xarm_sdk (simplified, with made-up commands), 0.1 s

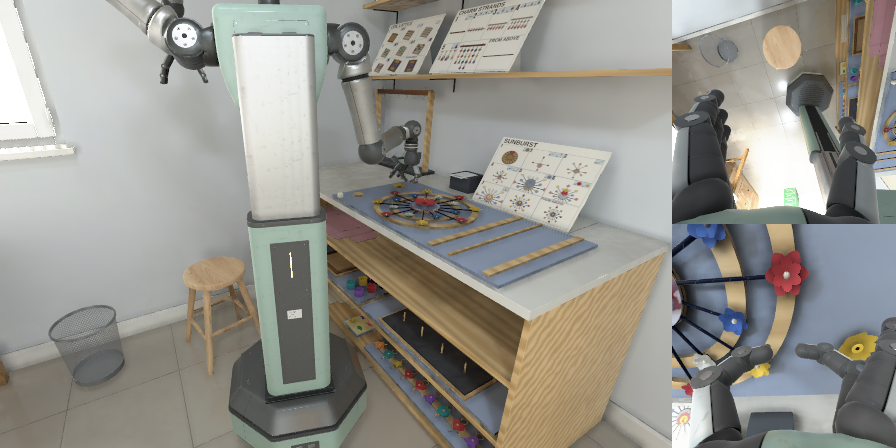R 331 -570 870, -1 1 -100, 94 33 -1, 23, tips 0 -21 129, 23 102 129, 0 20 131, -23 101 131. L 411 329 1316, 0 0 -100, 0 -100 0, 126, tips 0 76 145, 23 -74 147, 0 -74 147, -23 -74 147. Base. Camera -1118 34 1308, 91 -17 -38, -19 -98 -2
right.set_servo_cartesian([330.5, -570.2, 870.1, -179.5, -0.5, 109.4])
right.set_gripper_position(155)
right.move_thumb(0.0, -21.1, 129.1)
right.move_index(23.0, 102.1, 129.4)
right.move_middle(0.0, 19.5, 130.7)
right.move_ring(-23.0, 101.0, 130.7)
left.set_servo_cartesian([410.9, 329.3, 1315.5, -180.0, 0.1, 0.0])
left.set_gripper_position(850)
left.move_thumb(0.0, 75.7, 144.9)
left.move_index(23.0, -74.0, 146.6)
left.move_middle(0.0, -74.0, 146.6)
left.move_ring(-23.0, -74.0, 146.6)
base.move(0.0, 0.0, 0.0)

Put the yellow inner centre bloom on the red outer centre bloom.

right.set_servo_cartesian([391.1, -571.7, 866.3, -179.8, 0.1, 108.9])
right.set_gripper_position(151)
right.move_thumb(0.0, -21.0, 129.2)
right.move_index(23.0, 102.5, 129.9)
right.move_middle(0.0, 19.2, 130.6)
right.move_ring(-23.0, 103.5, 128.2)
left.set_servo_cartesian([411.1, 329.4, 1315.4, -180.0, 0.1, 0.0])
